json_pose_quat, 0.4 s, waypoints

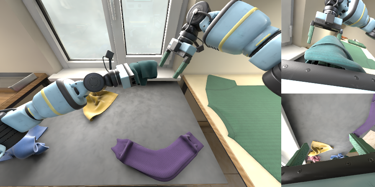R 643 -130 390, -16 40 -90, -93 -37 0, 108. L 595 -31 419, 35 -93 9, -94 -34 5, 4. Base. Head 0 43. Camera 242 0 609, 73 0 -68, 0 -100 0
{"right": {"position": [0.643, -0.130, 0.390], "rotation": [0.125, -0.807, 0.547, 0.184], "gripper": 0.108}, "left": {"position": [0.595, -0.031, 0.419], "rotation": [0.436, 0.563, -0.372, 0.595], "gripper": 0.004}, "base": [0.000, 0.000, 0.000], "head": [-0.001, 0.750]}

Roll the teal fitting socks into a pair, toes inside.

{"left": {"position": [0.594, -0.032, 0.408], "rotation": [0.519, 0.609, -0.290, 0.525], "gripper": 0.000}}
